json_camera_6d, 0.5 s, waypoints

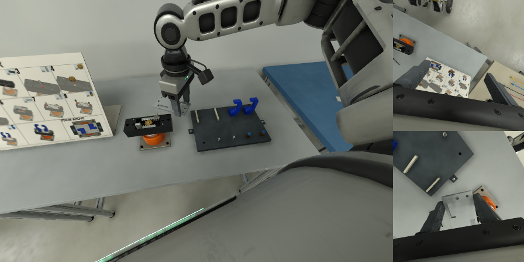R -46 -83 427, 1 57 82, -36 77 -53, 58. L -472 -50 -8, 0 58 81, -92 32 -23, 110. Base. Head -23 54. Camera 459, 0 -58 -81
{"right": {"position": [-0.046, -0.083, 0.427], "rotation": [0.933, 0.289, -0.214, -0.360, 0.768, -0.530], "gripper": 0.058}, "left": {"position": [-0.472, -0.050, -0.008], "rotation": [0.389, 0.750, -0.535, -0.921, 0.316, -0.227], "gripper": 0.110}, "base": [0.000, 0.000, 0.000], "head": [-0.401, 0.950]}

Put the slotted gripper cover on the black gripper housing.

{"right": {"position": [-0.128, -0.063, 0.425], "rotation": [0.990, -0.120, 0.080, 0.144, 0.813, -0.564], "gripper": 0.048}, "left": {"position": [-0.472, -0.050, -0.008], "rotation": [0.389, 0.750, -0.535, -0.921, 0.317, -0.226], "gripper": 0.110}, "base": [0.000, 0.000, 0.000], "head": [-0.398, 0.948]}
